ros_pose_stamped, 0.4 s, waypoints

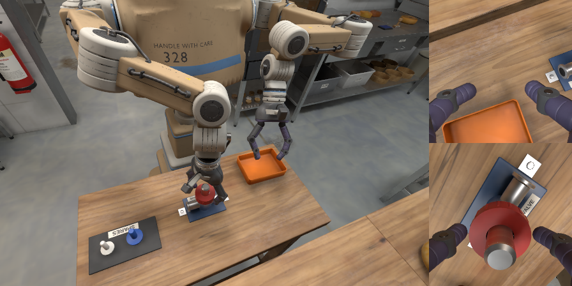R 444 -85 79, 0 0 -100, -87 -50 0, 64, tips 0 -41 145, 0 40 146. L 440 106 169, 54 -20 -82, -34 -94 0, 47, tips 0 32 146, 0 -32 147. Base. Camera 721 -211 627, -60 30 -74, 38 92 7
right_pose: {position: {x: 0.4439, y: -0.0853, z: 0.0792}, orientation: {x: 0.865, y: -0.502, z: 0.000, w: 0.000}}
right_gripper: {position: 0.0640}
right_thumb: {thumb_x: 0.0000, thumb_y: -0.0408, thumb_z: 0.1454}
right_index: {index_x: 0.0000, index_y: 0.0398, index_z: 0.1464}
left_pose: {position: {x: 0.4400, y: 0.1064, z: 0.1694}, orientation: {x: 0.939, y: -0.165, z: 0.297, w: 0.053}}
left_gripper: {position: 0.0473}
left_thumb: {thumb_x: 0.0000, thumb_y: 0.0323, thumb_z: 0.1459}
left_index: {index_x: 0.0000, index_y: -0.0317, index_z: 0.1465}
base: {forward: 0.0000, left: 0.0000, turn_left: 0.000}

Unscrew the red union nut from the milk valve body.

right_pose: {position: {x: 0.4445, y: -0.0855, z: 0.0796}, orientation: {x: 0.541, y: -0.841, z: 0.001, w: 0.002}}
right_gripper: {position: 0.0644}
right_thumb: {thumb_x: 0.0000, thumb_y: -0.0410, thumb_z: 0.1453}
right_index: {index_x: 0.0000, index_y: 0.0402, index_z: 0.1464}
left_pose: {position: {x: 0.4401, y: 0.1062, z: 0.1694}, orientation: {x: 0.939, y: -0.165, z: 0.297, w: 0.052}}
left_thumb: {thumb_x: 0.0000, thumb_y: 0.0324, thumb_z: 0.1460}
left_index: {index_x: 0.0000, index_y: -0.0310, index_z: 0.1467}
base: {forward: 0.0000, left: 0.0002, turn_left: 0.000}
